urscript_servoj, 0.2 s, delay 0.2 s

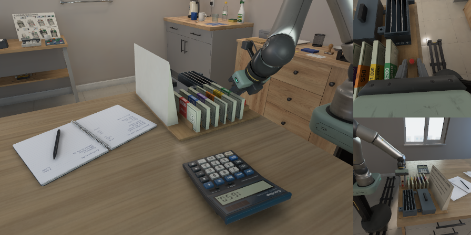R joints -121 -30 -116 126 -74 72 137, 436 -181 41, 2 -64 -77, -100 -3 0, 26. Torso joints 463. Base. Camera 913 376 350, -37 -79 -49, -90 44 -1
servoj([-2.1036, -0.5180, -2.0183, 2.1914, -1.2905, 1.2598, 2.3850])
rq_move(195)
set_torso([0.463])
set_base([0.000, 0.000, 0.0000])

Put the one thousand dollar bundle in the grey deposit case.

servoj([-2.0153, -0.4579, -1.9365, 2.1527, -1.1904, 1.2444, 2.2685])
rq_move(211)
set_base([0.000, 0.000, -0.0001])
